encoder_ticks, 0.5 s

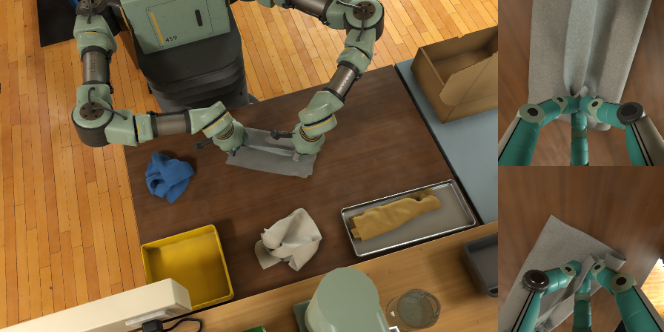R joints 96 11 -103 99 128 -79 -47, 412 60 850, -17 20 -97, -88 42 24, 0, tips 0 -7 148, 4 6 148, -6 6 148. L joints 99 43 -108 94 134 -95 89, 491 236 845, -16 -8 -98, -96 -20 17, 2, tips 0 7 145, 6 -7 145, -7 -7 146. Torso joints 281. Base. Camera 1003 17 1953, -42 5 -91, 27 96 -7
3141,2173,881,3176,3501,1144,1509,0,0,-7,148,4,6,148,-6,6,148,3171,2534,815,3122,3577,966,3059,2,0,7,145,6,-7,145,-7,-7,146,281,0,0,2048

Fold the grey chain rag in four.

3117,2182,877,3149,3489,1140,1479,33,0,18,132,-26,-15,122,22,-13,123,3150,2513,820,3087,3565,975,3041,0,0,-4,139,2,-1,142,-2,-1,142,281,0,0,2048
